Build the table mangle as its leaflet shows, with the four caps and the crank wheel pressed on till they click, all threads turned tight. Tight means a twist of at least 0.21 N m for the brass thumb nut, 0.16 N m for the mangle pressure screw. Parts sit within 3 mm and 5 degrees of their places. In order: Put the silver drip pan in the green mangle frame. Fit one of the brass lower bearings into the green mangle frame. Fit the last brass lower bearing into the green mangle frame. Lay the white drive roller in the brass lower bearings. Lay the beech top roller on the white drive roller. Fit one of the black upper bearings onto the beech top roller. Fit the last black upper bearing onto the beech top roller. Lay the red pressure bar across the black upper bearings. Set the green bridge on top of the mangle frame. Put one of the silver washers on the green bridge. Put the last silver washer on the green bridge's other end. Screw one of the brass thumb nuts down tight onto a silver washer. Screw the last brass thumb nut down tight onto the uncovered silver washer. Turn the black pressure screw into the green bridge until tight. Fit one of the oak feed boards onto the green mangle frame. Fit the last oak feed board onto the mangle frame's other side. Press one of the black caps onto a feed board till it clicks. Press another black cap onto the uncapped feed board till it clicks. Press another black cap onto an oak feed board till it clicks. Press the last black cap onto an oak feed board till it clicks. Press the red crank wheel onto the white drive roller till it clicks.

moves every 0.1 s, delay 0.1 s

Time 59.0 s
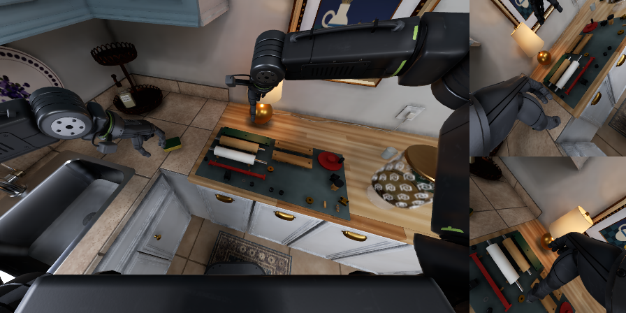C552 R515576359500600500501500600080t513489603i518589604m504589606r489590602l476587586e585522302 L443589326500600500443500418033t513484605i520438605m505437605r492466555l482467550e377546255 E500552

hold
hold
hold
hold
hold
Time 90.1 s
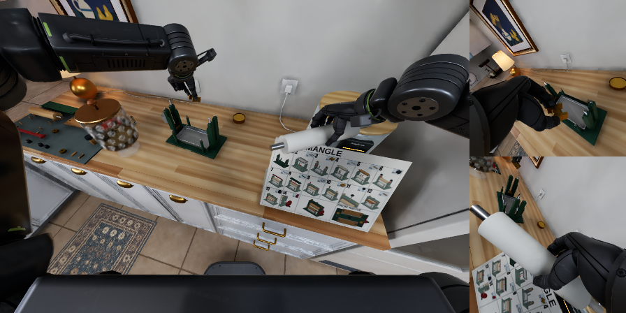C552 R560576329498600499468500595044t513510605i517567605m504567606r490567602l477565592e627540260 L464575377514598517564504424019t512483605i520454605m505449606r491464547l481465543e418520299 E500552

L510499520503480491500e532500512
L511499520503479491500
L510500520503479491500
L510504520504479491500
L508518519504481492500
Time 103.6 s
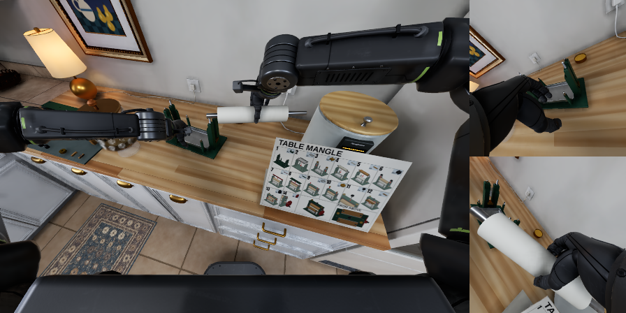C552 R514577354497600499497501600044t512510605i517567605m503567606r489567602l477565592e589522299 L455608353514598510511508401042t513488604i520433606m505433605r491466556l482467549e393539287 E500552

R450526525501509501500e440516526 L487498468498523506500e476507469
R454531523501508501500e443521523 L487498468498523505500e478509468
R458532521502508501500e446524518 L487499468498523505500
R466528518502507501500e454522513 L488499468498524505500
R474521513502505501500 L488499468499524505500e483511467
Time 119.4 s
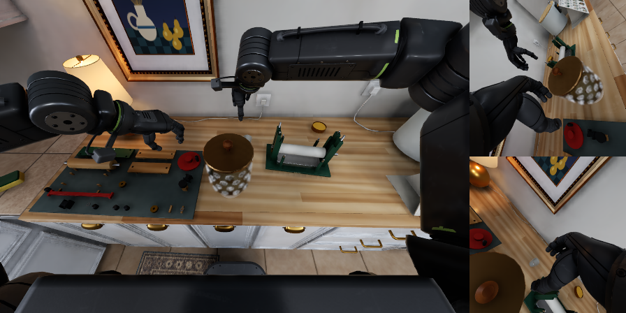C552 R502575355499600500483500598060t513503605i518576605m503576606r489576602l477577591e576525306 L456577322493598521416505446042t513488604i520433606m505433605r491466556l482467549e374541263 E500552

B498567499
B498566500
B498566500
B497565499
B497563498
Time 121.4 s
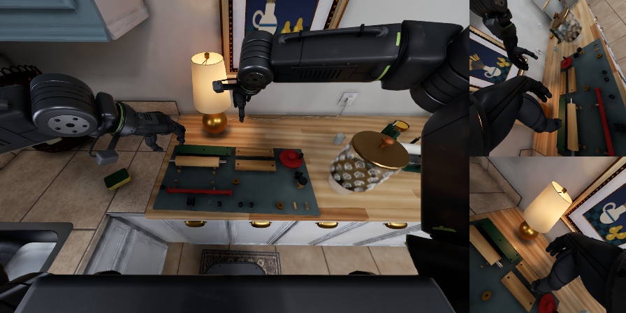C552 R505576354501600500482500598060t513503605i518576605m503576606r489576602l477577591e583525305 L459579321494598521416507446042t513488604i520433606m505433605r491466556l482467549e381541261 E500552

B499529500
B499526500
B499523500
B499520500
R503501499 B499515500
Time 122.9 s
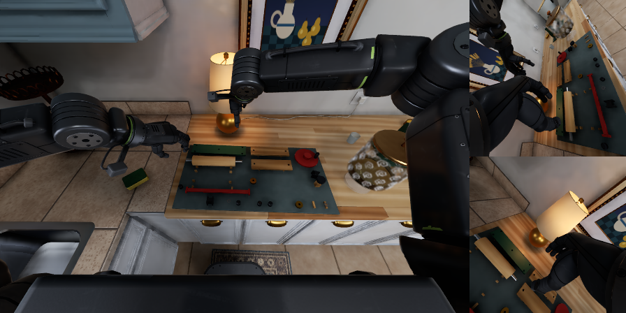C552 R501585356501600500485500599059t513503605i518575605m503575606r489576602l477577591e577529307 L461587321494597525412507452035t513483604i520436605m505436604r491466555l482467550e378543262 E500552

R477559509501505501500e467528515 L516560491507514503500t500503501i500499501m500500501r500500501l500500501
R477560508501505501500e466530513 L517561490507514503500i500499500
R477560508501504501500 L517561490507515504500l500500501
R477560509501504501500 L517561491508515504500m500499500
R477560509501505500500 L517561491508515504500t500501500e512525523
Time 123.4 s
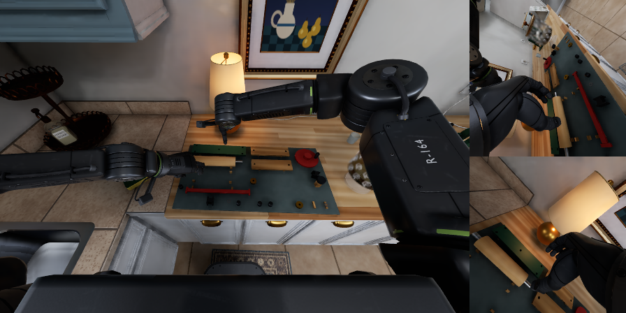C552 R491609360500600499491501600059t513504605i518575605m503575606r489576602l477577591e563541313 L467612318495593535404505472036t513485605i520435605m505436605r491466556l482467550e381551269 E500552

R477561509501505500500 L517561491508515503500
R477560509501505501500 L516560491507514503500
R478557508501504501500e465549496 L515558491507514503500
R479553508501504501500e469554491 L515554492507513503500
R484544506e476551489 L513545493506511503500
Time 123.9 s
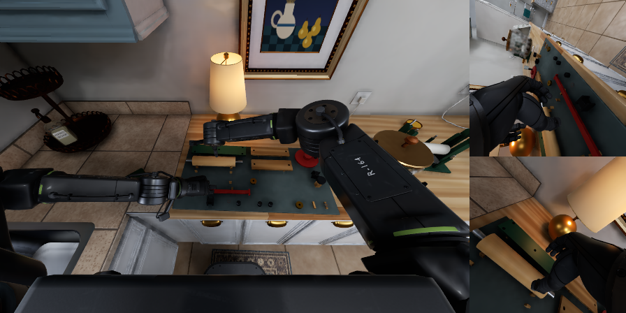C552 R481634365500600499498501600059t513504605i518575605m503575606r489576602l477577591e548560314 L474637316499589546400502493037t513486605i520435605m505435605r491466556l482467550e386564278 E500552

R489534504501503500500e481541488 L510534494504508502500
R494521502 L506520496
R498511500
hold
hold
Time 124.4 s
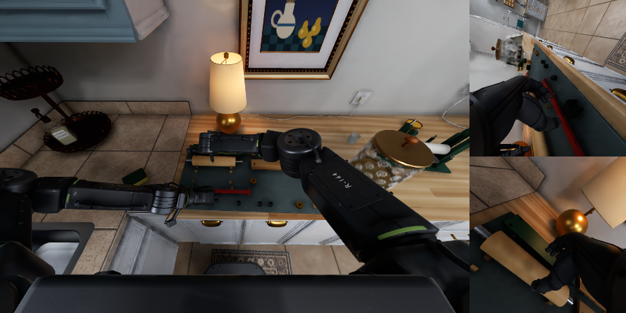C552 R476645366500600500501500600059t513504605i518575605m503575606r489576602l477577591e540575310 L476648314501587550400500502037t513486605i520435605m505435605r491466556l482467550e390573280 E500552

hold
hold
R501500499
L501502499
R500501500 L501502500
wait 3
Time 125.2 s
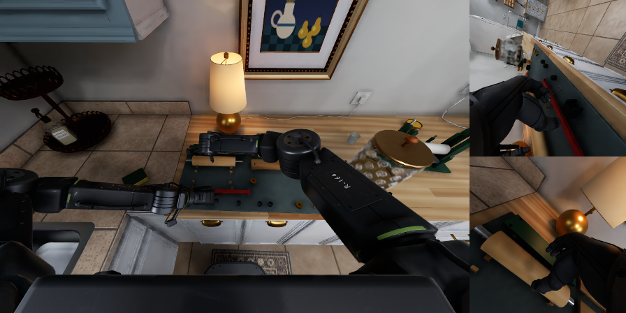C552 R476645367500600500501500600059t513504605i518575605m503575606r489576602l477577591e540576310 L476648315501587550400500502037t513486605i520435605m505435605r491466556l482467550e390573281 E500552

hold
R502506499e499506498 L501508499
R502513499e498514495 L501515499501501500500
R502518499e497520493 L500521500
R501520499500501500500e495521491 L500522500
R501521499e494521490 L500521500
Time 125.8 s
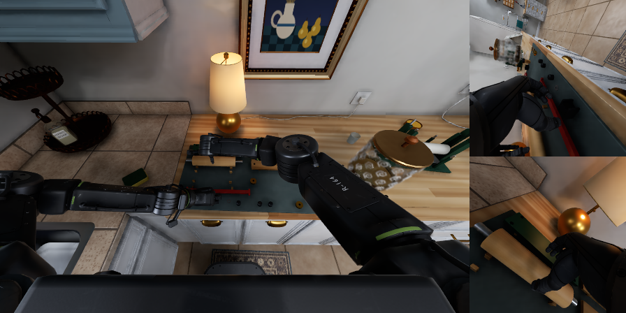C552 R476648367500600500501500600059t513504605i518575605m503575606r489576602l477577591e539580308 L476652315502586550400500503037t513486605i520435605m505435605r491466556l482467550e391576280 E500552

R502521499e493520490 L501519499500501501500
R502520499e493517490 L501514499
R502518499e493513491
R501513499
R501507499
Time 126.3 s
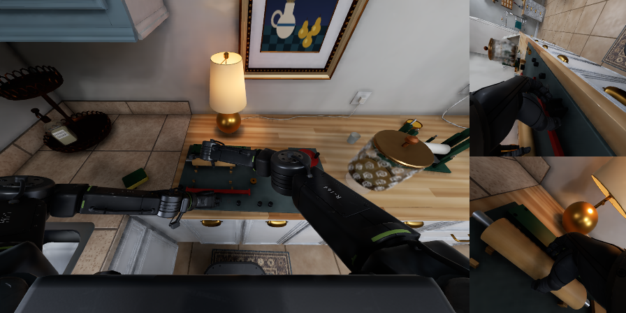C552 R477656367500600499502501600059t513504605i518575605m503575606r489576602l477577591e537588304 L476659315502587550400500504037t513486605i520435605m505435605r491466556l482467550e392580280 E500552

hold
hold
hold
Rt500505500i500495500m500495500r500495500l500495501
Rl500495501
Ri500495500m500495500r500495500l500495500
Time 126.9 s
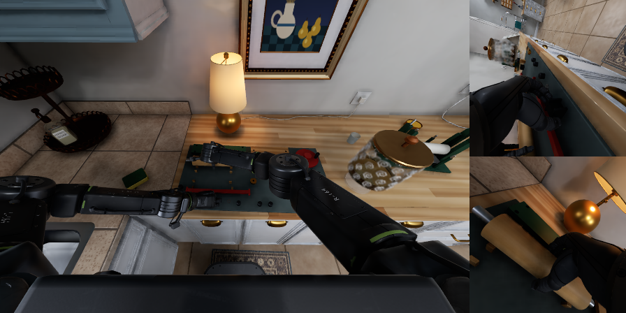C552 R477658367500600500502500600054t513506605i518572605m503573606r489574602l477574592e536589303 L476659315502587550400500504037t513486605i520435605m505435605r491466556l482467550e393580280 E500552

Rt500504500i500495500m500495500r500495500l499499499
Rt500504500i500495500m500495499r500495500l499501499
Rt500499500i500495500m500494499r500495500l499502498
Rt500506500i500497500m500498499r500494500l499499498
Rt501518498i500492499m500496499r500498500l499496498
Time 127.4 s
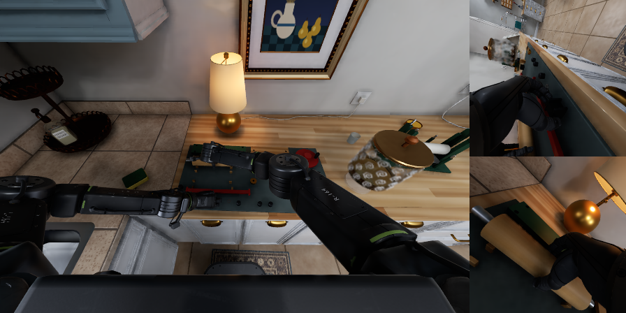C552 R477658367500600500502500600047t513507605i518567605m503567605r489567602l478569593e536589303 L476659315502587550400500504037t513486605i520435605m505435605r491466556l482467550e393580280 E500552

Rt502530494i500487498m500494499r500497500
Rt502532492i500485497m500492498r501496499
R501498499t502532492i499483497m500490498l500497500
R501494499t502531492
R501487499
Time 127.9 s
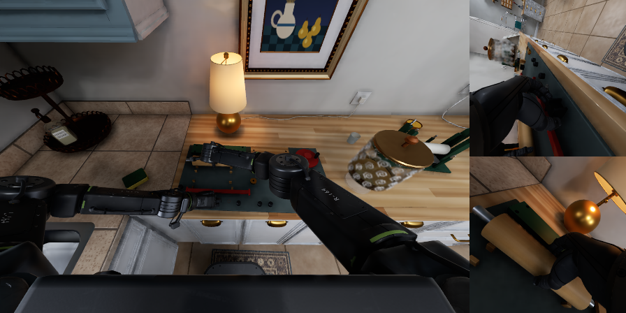C552 R477658367500600500502500600044t513511605i518567605m503567605r490568602l477565591e536589303 L476659315502587550400500504037t513486605i520435605m505435605r491466556l482467550e393580280 E500552

R501478499
R501473499
R501471499
R501477499
R501486499
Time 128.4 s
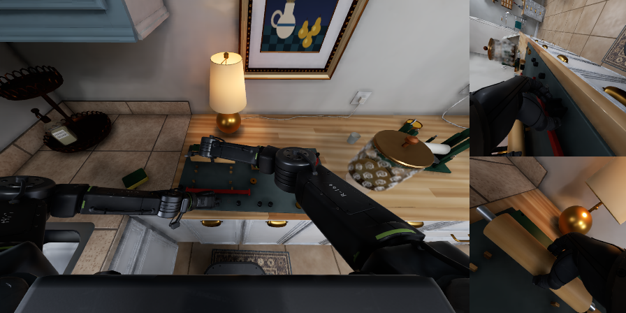C552 R476649367500600500502500600044t514511605i517567605m503567605r490567602l477564591e539586306 L476659315502587550400500504037t513486605i520435605m505435605r491466556l482467550e392580280 E500552

Rt499531492r500496500l501498500
hold
hold
R504491500 Lt500496500i500502500m500503500
R508481503500499501500 Lt500494500i500504500m500505500
R512470506500498501500 Li500504500
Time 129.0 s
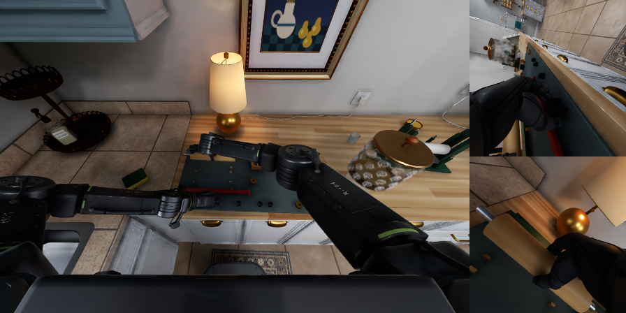C552 R477646367500600500502500600044t514511605i517567605m503567605r489567602l477564591e541584307 L476659315502587550400500504037t513485605i520435605m505436605r491466556l482467550e393580280 E500552

R515462509500497500500e520478511 Lt500495500i500504500m500505500
R516456510500496500500e520473512 Lt500495500i500504500m500505500
R517454510500496500500t498531492 Lt500495500i500504500m500505500
R517452511500496500500 Lt500500499i500504500m499500500
R518452511500496500500 Lt500498499i500499500m500501499
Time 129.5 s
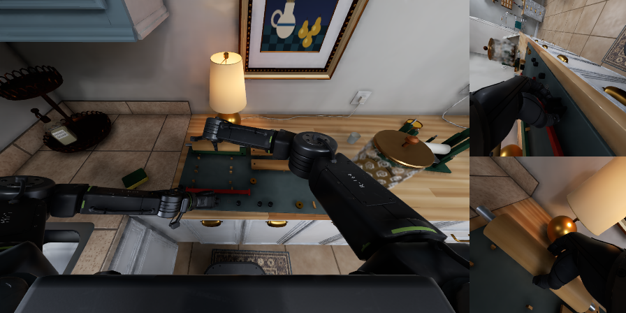C552 R482631371500600500498500600044t514511605i517567605m503567605r489567602l477564591e549576311 L476659315502587550400500504024t513479605i520441605m505442606r491466556l482467550e392580280 E500552

R518452511500496500500 Lt500491498i500502500m500504499r500500499l500500499
R517452510500496500500e514473506 Lt501485497i499504499m500507498r500500497l500500498
R518452511500496500500e515466505 Lt501483495i499507498m500508497l501500498
R517453510500496500500e513465504 Lt501485496l501500498
R516456510500497501500e510469503 Li499508498m500509497r500500498l501499498
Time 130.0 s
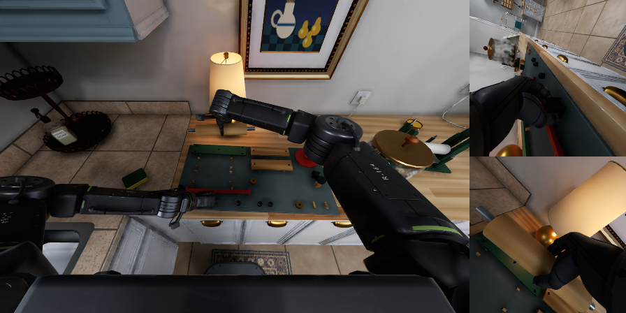C552 R489611376500600500492500600044t513510605i517567605m503567605r489567602l477564591e557566313 L476659315502587550400500504022t513477605i520442605m505442605r491466553l482467549e392580280 E500552

R515461509500497500500e508475501 Lr500500498
R512469507e506476500 Lr500500498l500500498
R510476504500498500500e504478501
R506485502e502483499 Lr500500498l500500498
Re500490500 L501500498
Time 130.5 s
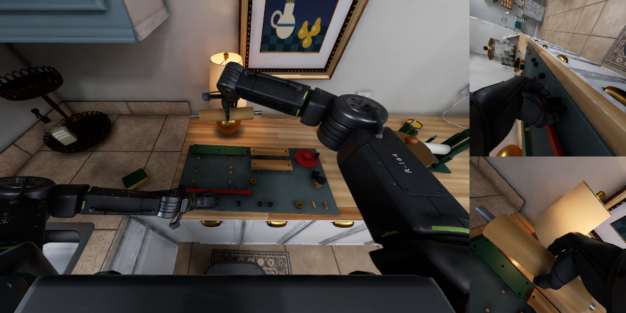C552 R494597380500600500488500599044t513510605i517567605m503567605r489567602l477564591e561556314 L476659315502587550400500504021t513477605i519442605m506443605r492466551l482467546e392580280 E500552

L501496498
Rt498531492i501483497l499498500 L501489499i500507498r500499498l500499498
L499479499
L497468500500499500500
L490455503500498500500
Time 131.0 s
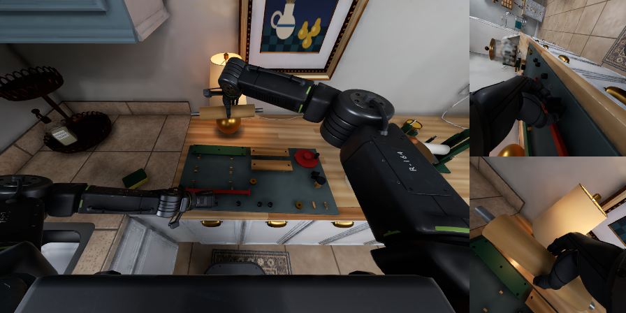C552 R494595381500600500487500599044t513510605i518567605m503567605r489567602l476564591e561554314 L476656315501587550400500504021t513477605i520443605m506443605r492465548l482466543e392578280 E500552

L483447505500497500500t501485495r500499499
L479441507501497500500
L476439507500497500500
L476439508500496500500
L476439508500496500500e479469463
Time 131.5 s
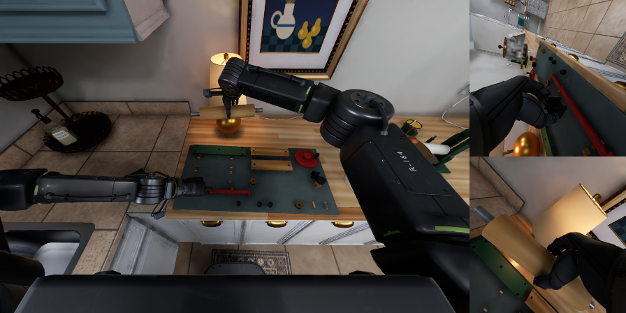C552 R494595381500600500487500599044t513510605i518567605m503567605r489567602l476564591e561554314 L469634317500586550400500500021t513477604i520443605m506443605r492464547l482465543e384561275 E500552

R502499498 L476438508500496500500e480484457
Rm501491499l501497500 L476438507500497500500
L476438507500497500500
L476438507500497500500
L476438508500497500500
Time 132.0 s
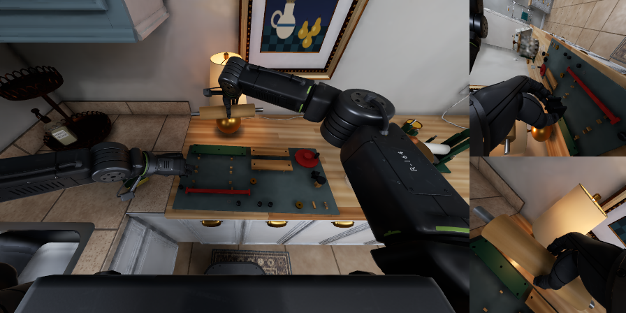C552 R495595381500600500487500599044t513510605i518567605m503567606r489567602l477564591e561554314 L458608321497586550400500494021t513477604i520443605m506443605r492464547l482465543e377551259 E500552

L476438508500496500500
L476439508
L477442507500497500500
L481452506500497500500
L486463504
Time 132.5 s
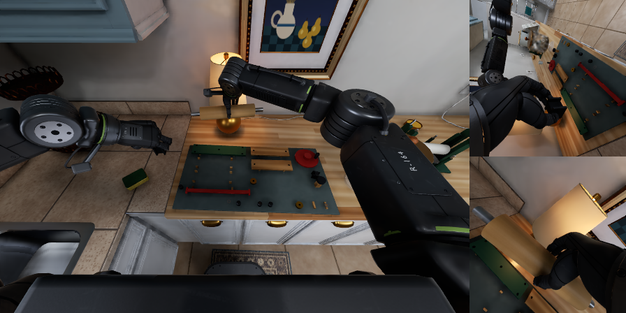C552 R495595381500600500487500599044t513510605i518567605m504567606r489567602l477564591e561554314 L447582325495586550401500490021t513477604i520443605m506443605r492464547l482465543e375549250 E500552

L492478502
hold
hold
hold
hold
